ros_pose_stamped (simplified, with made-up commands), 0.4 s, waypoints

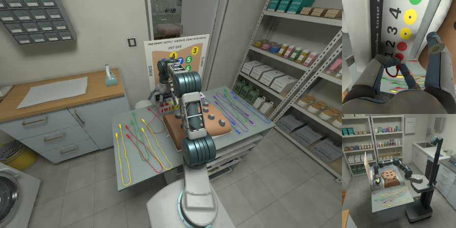R 690 -77 997, 6 9 -99, -85 53 0, 5, tips 0 -11 157, 97 0 156, 0 13 157, -97 0 156. Base. Camera 15 132 1570, 65 -27 -71, -38 -93 0
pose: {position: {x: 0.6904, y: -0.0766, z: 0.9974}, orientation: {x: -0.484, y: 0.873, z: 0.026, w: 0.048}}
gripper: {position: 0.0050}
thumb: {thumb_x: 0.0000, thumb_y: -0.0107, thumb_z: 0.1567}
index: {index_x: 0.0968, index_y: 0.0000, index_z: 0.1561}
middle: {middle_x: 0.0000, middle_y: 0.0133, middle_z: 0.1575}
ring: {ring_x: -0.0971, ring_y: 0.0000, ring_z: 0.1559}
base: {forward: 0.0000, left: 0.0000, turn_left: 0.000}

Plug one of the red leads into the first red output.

pose: {position: {x: 0.6905, y: -0.0765, z: 0.9953}, orientation: {x: -0.483, y: 0.874, z: 0.026, w: 0.048}}
gripper: {position: 0.0000}
thumb: {thumb_x: 0.0000, thumb_y: -0.0025, thumb_z: 0.1525}
index: {index_x: 0.0964, index_y: 0.0000, index_z: 0.1559}
middle: {middle_x: 0.0000, middle_y: -0.0008, middle_z: 0.1494}
ring: {ring_x: -0.0974, ring_y: 0.0000, ring_z: 0.1561}
